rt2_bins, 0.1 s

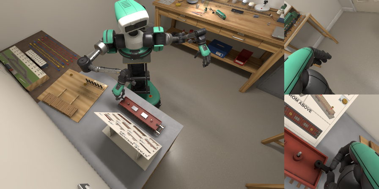R 503 -117 925, 0 0 -100, 77 -64 0, 0, tips 18 35 106, 19 55 107, 7 45 64, -10 42 57, -21 41 52. L 242 541 1027, -1 -1 -100, -90 -43 1, 96, tips 15 12 123, 21 -106 124, 4 -106 125, -13 -107 122, -28 -104 102. Base. Camera 1071 96 1826, -55 -4 -84, 1 100 -5

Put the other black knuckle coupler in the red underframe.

0 128 128 128 128 128 128 255 128 128 128 128 128 128 128 128 128 128 128 128 128 128 128 128 128 128 128 128 128 0 128 128 128 128 128 128 128 128 128 128 128 128 128 128 128 128 128 128
